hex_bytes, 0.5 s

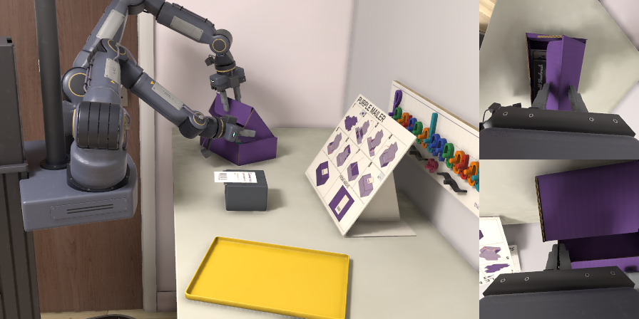R 59 565 1775, 80 25 54, -55 -2 83, 2. L -3 503 1880, 20 97 13, 81 -24 54, 38. Base. Camera 1518, 1 35 94, 100 -4 0

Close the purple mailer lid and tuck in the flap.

8007FE8068117FB7FDD807FE80A7FF7987F3803A82800800800
